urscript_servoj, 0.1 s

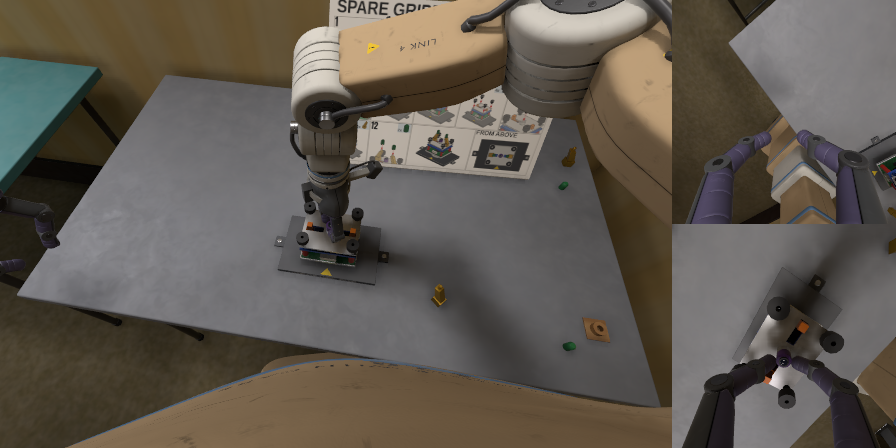R joints 95 -11 -114 73 -66 11 -20, 377 -16 109, 0 1 -100, -96 -27 0, 16, tips 0 -17 145, 0 16 146. L joints 130 63 -129 124 -78 11 -81, 307 398 218, 0 0 -100, 68 -73 0, 29, tips 0 23 146, 0 -22 146. Torso joints 517. Base. Head -5 60. Camera 87 -3 619, 50 -4 -87, -8 -100 0
servoj([1.6540, -0.1940, -1.9947, 1.2743, -1.1569, 0.1862, -0.3469]) # right
rq_move(222) # right
set_thumb([0.000, -0.017, 0.145]) # right
set_index([0.000, 0.016, 0.146]) # right
servoj([2.2635, 1.0975, -2.2551, 2.1647, -1.3526, 0.1961, -1.4088]) # left
rq_move(197) # left
set_thumb([0.000, 0.023, 0.146]) # left
set_index([0.000, -0.022, 0.146]) # left
set_torso([0.517])
set_base([0.000, 0.000, 0.0000])
set_head([-0.0849, 1.0455])

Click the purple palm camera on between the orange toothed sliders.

servoj([1.6529, -0.1943, -1.9966, 1.2709, -1.1562, 0.1870, -0.3494]) # right
rq_move(210) # right
set_thumb([0.000, -0.020, 0.146]) # right
set_index([0.000, 0.019, 0.147]) # right
servoj([2.2629, 1.0962, -2.2548, 2.1639, -1.3521, 0.1964, -1.4083]) # left
rq_move(196) # left
set_base([0.000, 0.000, -0.0002])
